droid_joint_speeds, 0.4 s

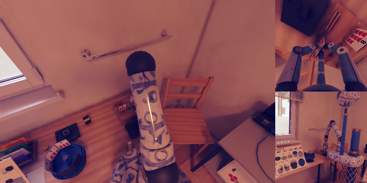R joints 13 41 -8 108 10 32 -29, 482 -145 809, 0 1 -100, 100 2 0, 16, tips 0 -16 146, 13 8 147, -14 8 146. Torso joints 524. Base. Head -29 46. Camera 10 112 1549, 61 -34 -72, -49 -87 0

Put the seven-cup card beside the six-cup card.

[0.00, 0.00, 0.00, 0.00, 0.00, 0.00, 0.00, 0.99, 0.000, 0.011, 0.000, -0.012, -0.007, 0.000, 0.007, -0.004, 0.000, 0.000, 0.000, 0.000, 0.000, 0.00, 0.00]
